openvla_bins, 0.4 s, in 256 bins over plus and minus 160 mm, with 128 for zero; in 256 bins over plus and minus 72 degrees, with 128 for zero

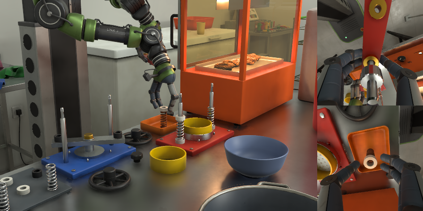R 19 0 1383, 0 96 29, -67 -22 71, 44, tips 0 -31 146, 12 30 147, -12 29 147. L -34 -194 1592, 0 96 29, 95 -10 31, 29, tips 0 25 145, 12 -21 145, -12 -21 146. Base. Camera 488, 0 -96 -29

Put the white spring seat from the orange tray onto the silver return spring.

128 129 128 128 128 128 71 128 132 128 128 124 128 128 123 128 128 128 128 128 128 128 29 128 128 127 128 128 128 128 127 129 128 128 128
